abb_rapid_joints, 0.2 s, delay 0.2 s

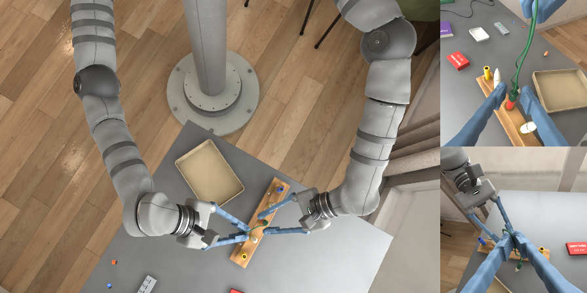R joints 71 5 -44 47 -121 82 -73, 745 71 1029, 21 76 -62, 96 -26 0, 1. L joints 97 23 -144 51 -147 -59 93, 730 144 923, 21 -76 -62, -96 -27 0, 25. Camera 695 30 1826, -20 0 -98, 5 100 -1
T_ROB_R: MoveAbsJ [70.7,4.8,-43.5,47.3,-121.4,82.0,-72.6], vmax, fine, tool0;
T_ROB_R: g_MoveTo 0.7;
T_ROB_L: MoveAbsJ [97.3,23.3,-144.1,51.0,-146.8,-59.4,93.0], vmax, fine, tool0;
T_ROB_L: g_MoveTo 25.2;

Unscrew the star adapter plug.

T_ROB_R: g_MoveTo 0.0;
T_ROB_L: MoveAbsJ [97.3,23.2,-144.1,50.9,-146.7,-59.6,93.0], vmax, fine, tool0;
T_ROB_L: g_MoveTo 0.2;
